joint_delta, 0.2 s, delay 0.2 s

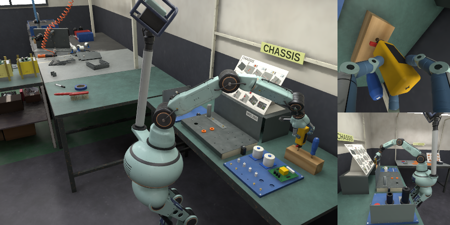R joints 34 44 60 32 48 -56, 643 -338 176, 50 5 -86, 86 9 50, 45, tips 0 -28 147, 28 16 147, -27 15 147. Torso joints 251. Base. Camera -599 -1187 961, 40 80 -45, 90 -44 0

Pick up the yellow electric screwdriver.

R500500499498502502479t500541472i452472458m548472457 B500500500
